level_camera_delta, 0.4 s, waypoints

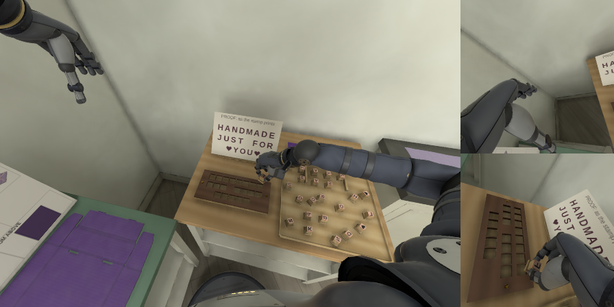R 126 577 367, -3 100 -9, -71 4 70, 4, tips 15 33 123, 16 61 125, 7 45 63, -11 42 56, -22 42 51. L -300 190 357, 0 100 0, 21 0 -98, 96, tips 15 12 123, 21 -106 124, 4 -106 125, -13 -107 122, -28 -104 102. Base. Camera 665, 0 77 64, 100 0 0

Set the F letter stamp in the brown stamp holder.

R375505498486451502496t502515495i502485495m500499501r500500500l500500500 L500500500500500500500 B500500500
